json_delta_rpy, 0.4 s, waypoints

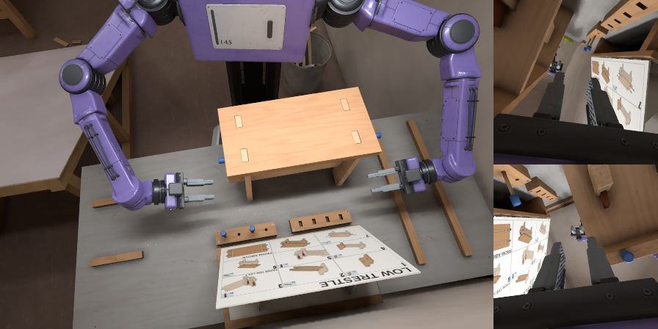R 514 -92 211, -19 93 -32, -98 -14 17, 32. L 464 377 191, 17 -94 -30, 92 25 -29, 32. Base. Camera 775 63 1031, -39 -6 -92, -6 100 -4

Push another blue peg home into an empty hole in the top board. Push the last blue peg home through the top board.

{"right": {"position": {"x": 51.8, "y": 18.0, "z": -34.8}, "rotation": {"roll": -28.0, "pitch": -6.1, "yaw": 1.1}}, "left": {"position": {"x": 71.3, "y": -139.7, "z": -12.4}, "rotation": {"roll": 25.3, "pitch": 5.9, "yaw": -2.0}}}
